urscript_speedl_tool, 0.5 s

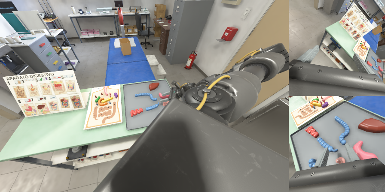R 142 565 480, -73 65 22, 29 0 96, 53. L -526 273 -201, -36 63 69, 71 -29 64, 110. Base. Head -50 49. Camera 1487, 0 75 66, 100 0 0

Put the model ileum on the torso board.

speedl(in_tool([-0.046, 0.000, -0.003, 0.15, 0.06, -0.12]), a=5) # right
rq_move(132) # right
speedl(in_tool([0.000, 0.000, 0.000, 0.00, 0.00, 0.00]), a=5) # left
rq_move(0) # left
set_base([0.000, 0.000, 0.000])
set_head([0.00, 0.00])
